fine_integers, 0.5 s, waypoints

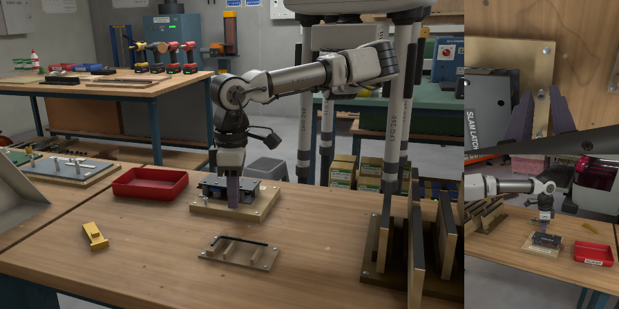R 849 -44 41, 0 0 -100, 91 41 0, 20. Base. Camera 1494 338 404, -81 -48 -33, -50 87 -4
84869,-4386,4069,17078,26340,67,2017,0,0,0

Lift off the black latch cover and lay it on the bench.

84846,-4385,5583,17076,26340,66,2017,4,-22,-1
